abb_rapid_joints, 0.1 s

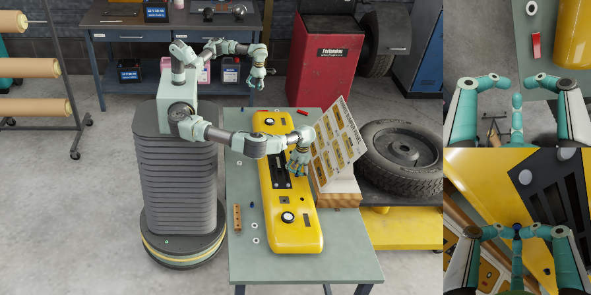R joints 97 34 -108 74 -108 94 69, 597 -256 87, 0 0 -100, -51 86 0, 9, tips 0 -13 132, 11 6 132, -11 6 132. L joints 86 70 -80 102 -131 120 -74, 449 428 137, 0 0 -100, 42 -91 0, 24, tips 0 20 133, 17 -10 133, -17 -10 133. Torso joints 326. Base. Camera 203 -1589 1382, 2 76 -65, 100 -1 2
T_ROB_R: MoveAbsJ [97.3,34.2,-108.1,73.6,-108.4,93.6,68.7], vmax, fine, tool0;
T_ROB_R: g_MoveTo 9.4;
T_ROB_R: Set_thumb [0.0,-12.9,131.6];
T_ROB_R: Set_index [11.1,6.0,131.7];
T_ROB_R: Set_middle [-10.9,6.3,132.2];
T_ROB_L: MoveAbsJ [86.4,69.7,-79.5,102.0,-130.5,119.7,-73.6], vmax, fine, tool0;
T_ROB_L: g_MoveTo 23.7;
T_ROB_L: Set_thumb [0.0,20.3,132.9];
T_ROB_L: Set_index [17.1,-9.9,132.8];
T_ROB_L: Set_middle [-16.9,-9.8,132.9];
Set_torso [325.8];
Set_base [0.0,0.0,0.0];

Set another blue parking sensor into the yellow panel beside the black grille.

T_ROB_R: MoveAbsJ [96.0,34.2,-108.0,73.7,-108.7,92.5,69.4], vmax, fine, tool0;
T_ROB_R: g_MoveTo 0.0;
T_ROB_R: Set_thumb [0.0,-2.3,124.9];
T_ROB_R: Set_index [-1.9,-1.9,120.7];
T_ROB_R: Set_middle [3.1,-2.7,121.0];
T_ROB_L: g_MoveTo 23.5;
T_ROB_L: Set_thumb [0.0,20.2,132.9];
T_ROB_L: Set_index [16.9,-9.9,132.9];
T_ROB_L: Set_middle [-16.9,-9.7,132.9];
